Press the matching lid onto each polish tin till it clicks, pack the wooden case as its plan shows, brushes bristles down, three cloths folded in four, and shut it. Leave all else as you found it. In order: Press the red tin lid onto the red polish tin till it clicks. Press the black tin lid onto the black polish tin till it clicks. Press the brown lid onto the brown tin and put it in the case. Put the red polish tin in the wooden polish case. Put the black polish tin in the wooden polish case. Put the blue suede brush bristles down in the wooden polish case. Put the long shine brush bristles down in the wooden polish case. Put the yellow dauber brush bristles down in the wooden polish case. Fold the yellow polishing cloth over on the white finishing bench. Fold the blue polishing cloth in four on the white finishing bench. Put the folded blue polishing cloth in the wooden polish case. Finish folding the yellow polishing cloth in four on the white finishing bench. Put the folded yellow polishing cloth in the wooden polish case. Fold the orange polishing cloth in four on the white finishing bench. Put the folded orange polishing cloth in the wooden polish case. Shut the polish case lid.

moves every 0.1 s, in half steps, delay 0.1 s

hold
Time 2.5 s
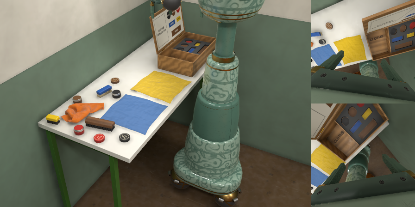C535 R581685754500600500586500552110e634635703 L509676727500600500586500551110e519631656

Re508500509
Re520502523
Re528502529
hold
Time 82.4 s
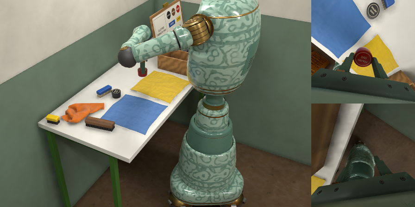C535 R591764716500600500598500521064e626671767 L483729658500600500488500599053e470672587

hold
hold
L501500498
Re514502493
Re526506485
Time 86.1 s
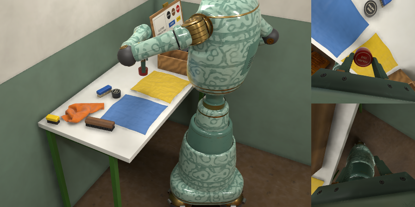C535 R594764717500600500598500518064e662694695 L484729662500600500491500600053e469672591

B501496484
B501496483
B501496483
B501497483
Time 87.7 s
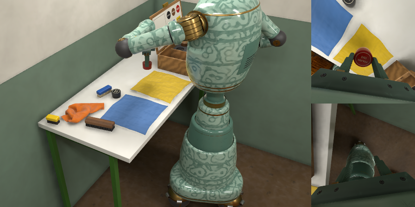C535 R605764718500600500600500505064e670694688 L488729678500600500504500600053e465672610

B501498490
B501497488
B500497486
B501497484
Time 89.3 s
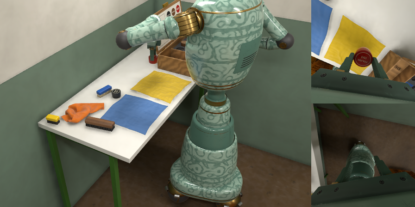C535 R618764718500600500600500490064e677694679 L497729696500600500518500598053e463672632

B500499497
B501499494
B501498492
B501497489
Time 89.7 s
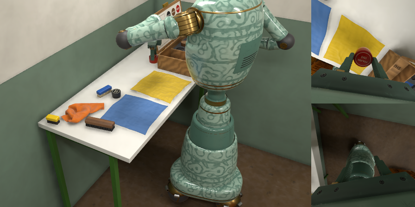C535 R619764718500600500599500489064e678694678 L498729698500600500520500598053e463672634

B500497487
B500497485
B501497484
B501496483
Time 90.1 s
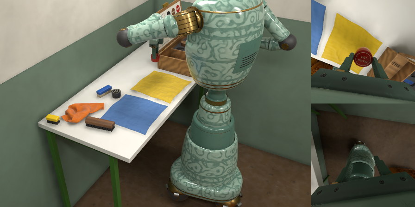C535 R623764718500600500599500484064e680694675 L501729703500600500524500597053e463672640

B501496483
B501496483
B501496483
B501497484
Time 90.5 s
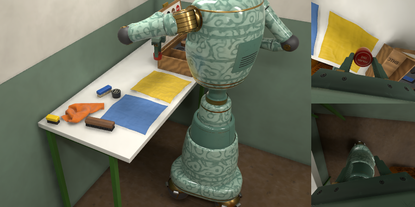C535 R627764717500600500598500480064e682694672 L504729708500600500529500596053e464672648

B501497486
B501497488
B500497490
B500498492
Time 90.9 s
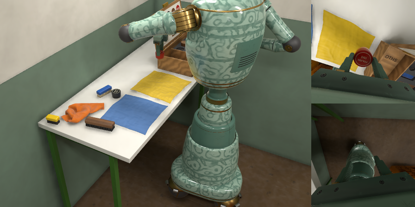C535 R630764717500600500597500476064e684694670 L507729712500600500532500595053e465672653

B500499495
B500500497
B500500498
B500499497
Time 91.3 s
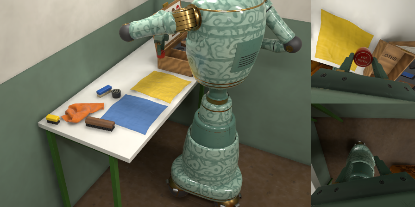C535 R631764716500600500597500475064e684694669 L508729713500600500533500594053e465672655

B501499494
B501498491
B501497488
B500497486
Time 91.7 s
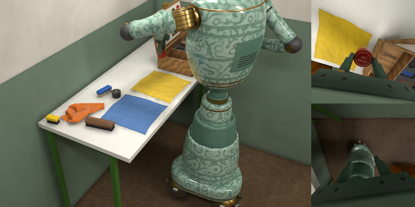C535 R633764716500600500596500473064e685694667 L510729716500600500535500594053e466672659

B501497485
B501496484
B501496483
B501496482
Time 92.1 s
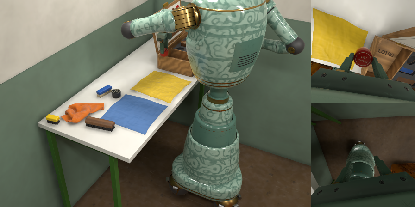C535 R638764715500600500595500468064e687694664 L515729721500600500540500591053e467672665

B501496482
B501496484
B500497485
B500497487
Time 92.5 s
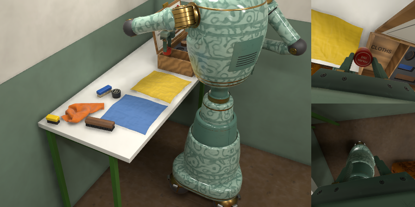C535 R642764714500600500593500464064e688694660 L519729726500600500545500590053e469671672

B501498488
B501498491
B500499493
hold
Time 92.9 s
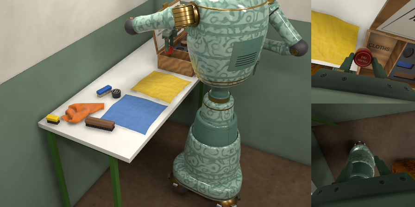C535 R643764713500600500592500461064e689694658 L521729728500600500547500588053e470672676

hold
hold
hold
B501499500
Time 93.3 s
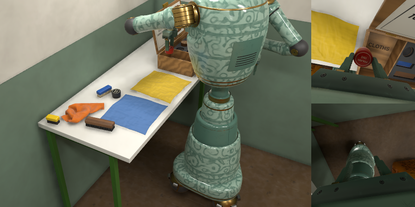C535 R643764713500600500592500461064e689694658 L521729728500600500547500588053e470672676

hold
B502497499
B503496500
B504495500
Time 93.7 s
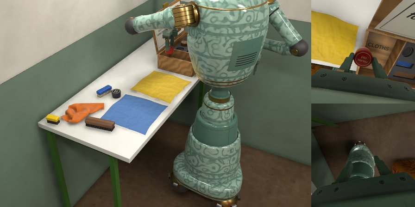C535 R644764714500600500592500461064e689694659 L522729729500600500547500588053e471672678

B504494500
B505493500
B505492500
B506491500
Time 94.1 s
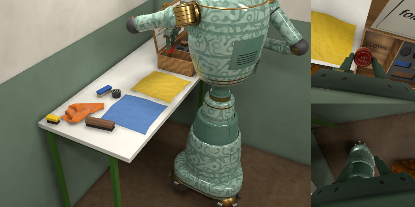C535 R646764717500600500592500461064e691694662 L524729732500600500547500588053e472672681

B506491500
B506491500
B506492500
B506492500
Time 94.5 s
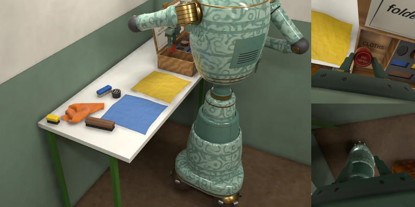C535 R648764721500600500592500461064e693694666 L526729736500600500547500588053e474672685

B505493500
B504494500
B504495500
B503495500
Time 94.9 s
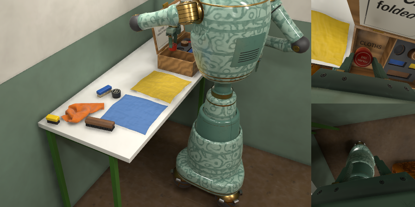C535 R649764724500600500592500461064e695694669 L527729739500600500547500588053e476672688

B502497500
hold
B501499500
B501498500
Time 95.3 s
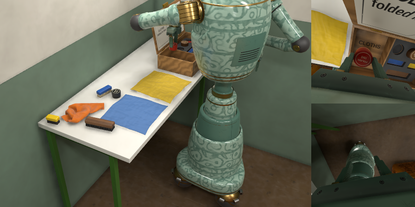C535 R650764725500600500592500461064e695694670 L528729740500600500547500588053e476672689

B502497500
B503496500
B504495500
B504494500
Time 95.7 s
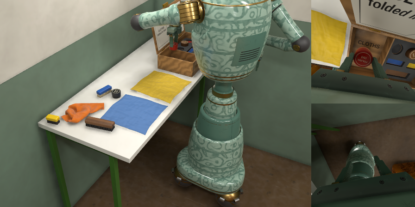C535 R651764726500600500592500461064e696694671 L529729741500600500547500588053e477672690

B505493500
B505492500
B506491500
B506491500
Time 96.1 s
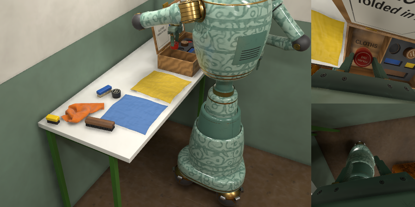C535 R653764730500600500592500461064e698694675 L530729745500600500547500588053e479672694

B506491500
B506492500
B506492500
B505493500
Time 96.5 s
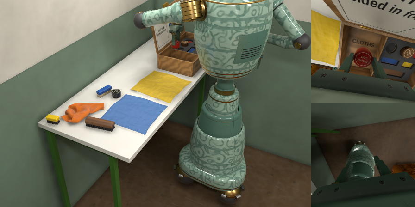C535 R655764734500600500592500461064e700694679 L532729749500600500547500588053e481672697

B504494500
B504495500
B503496500
B502497500
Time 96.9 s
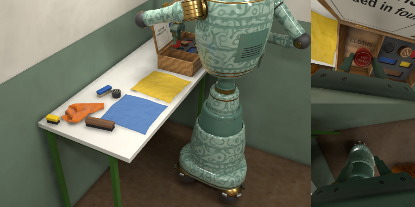C535 R656764736500600500592500461064e701694681 L534729751500600500547500588053e482672700

hold
hold
B501498500
B502497500
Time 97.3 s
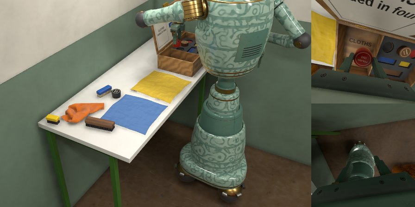C535 R656764737500600500592500461064e701694682 L534729751500600500547500588053e483672700

B503495500
B504494500
B505493500
B505493500
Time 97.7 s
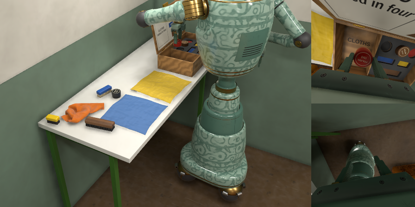C535 R658764740500600500592500461064e703694684 L536729755500600500547500588053e484672703

B506492500
B506492500
B506491500
B506491500
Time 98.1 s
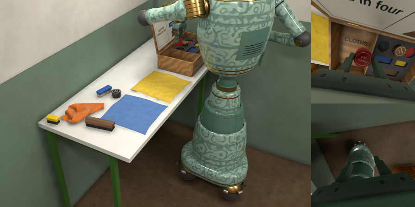C535 R660764743500600500592500461064e705694688 L537729758500600500547500588053e486672707

B506492500
B505493500
B505493500
B504493500
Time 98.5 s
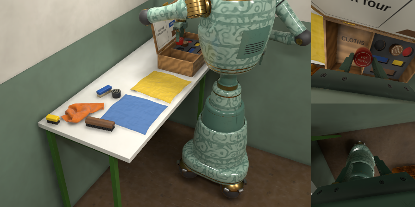C535 R662764747500600500592500461064e707694691 L539729762500600500547500588053e488672710

B504495500
B503496500
hold
hold
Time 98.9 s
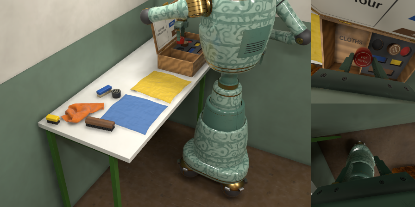C535 R662764748500600500592500461064e708694693 L540729763500600500547500588053e489672712

B501499500
B502496500
B504494500
B505493500
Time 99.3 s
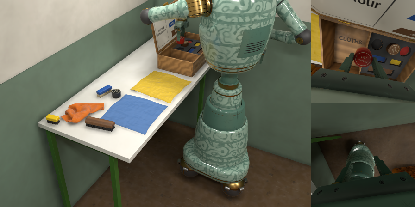C535 R663764750500600500592500461064e708694694 L541729764500600500547500588053e490672713

B505493500
B504494500
B503496500
hold
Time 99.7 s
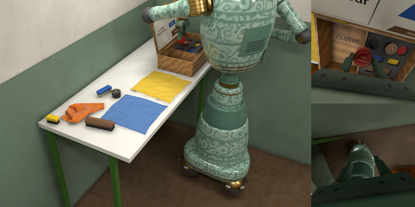C535 R665764752500600500592500461064e710694697 L543729767500600500547500588053e491672716

hold
hold
hold
hold
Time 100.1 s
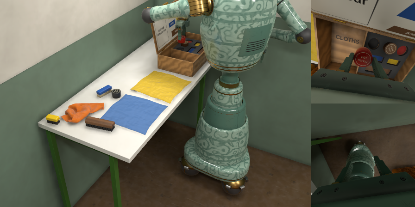C535 R665764752500600500592500461064e710694697 L542729767500600500547500588053e491672716

L502500507
L504500514
L511502528
L516504540
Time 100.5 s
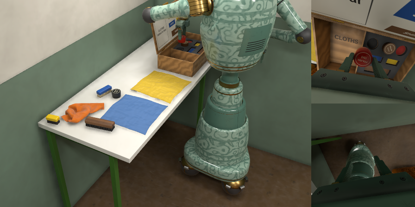C535 R665764752500600500592500461064e710694697 L543730770500600500547500588053e493672719

L520506551
L522506558
L522506561
L523506562
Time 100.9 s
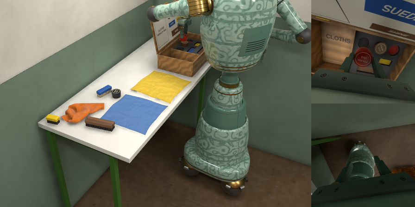C535 R665764752500600500592500461064e710694697 L548731784500600500547501588053e500673727

L523506562
L523506562
L523506559
L523508559
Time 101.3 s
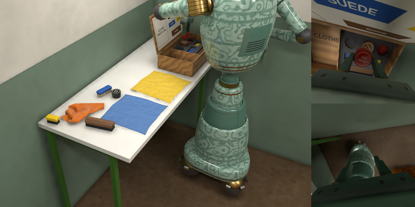C535 R665764752500600500592500461064e710694697 L553733796500600500547500588053e510673736

L525512560
L524514558
L522512551
L519510545
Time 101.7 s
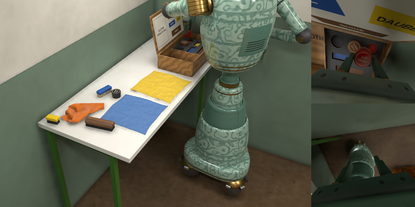C535 R665764752500600500592500461064e710694697 L558736808500600500547500588053e523673744

L514508533
L509506521
hold
hold
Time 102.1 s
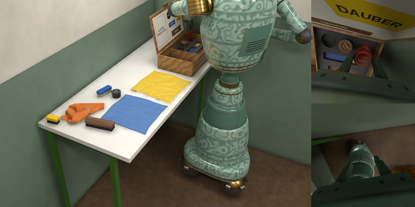C535 R665764752500600500592500461064e710694697 L559737812500600500547500588053e529673746

hold
L503502500
L502506501
L502510501498500499500
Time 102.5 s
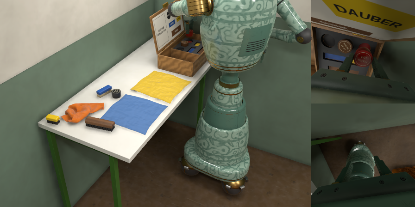C535 R665764752500600500592500461064e710694697 L559737812500600500547500588053e530673746

L500516503
L502520504
L500522503
L500524503
